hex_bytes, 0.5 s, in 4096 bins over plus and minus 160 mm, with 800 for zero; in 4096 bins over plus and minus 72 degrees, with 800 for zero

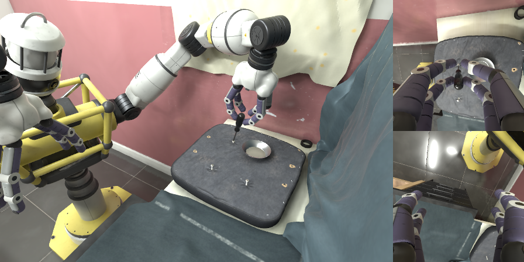R -445 455 445, 0 100 0, 24 0 97, 202, tips 29 -117 235, 29 116 235, -29 116 235, -29 -116 235. L 194 449 757, -5 96 28, 82 19 -54, 11, tips 29 19 235, 29 -18 235, -29 -22 235, -29 24 235. Camera 672, 0 58 82, 100 0 0

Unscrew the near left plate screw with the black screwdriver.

8018008008008008000008008008008008008008008008008008008007779248027C9807DD3F0F800800800800800800800800800800800800
